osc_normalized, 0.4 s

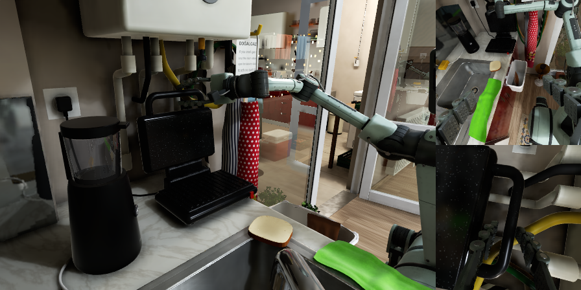R 590 -669 304, 37 -91 -17, 0 -18 98, 41. L 320 15 407, 31 -72 -62, -92 -38 -2, 116. Camera 1073 37 418, -63 -71 -31, -75 66 1

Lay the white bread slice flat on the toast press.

[0.019, 0.537, -0.029, 0.055, 0.047, 0.046, 0.38, 0.000, 0.000, 0.000, 0.000, 0.000, 0.000, -1.00]
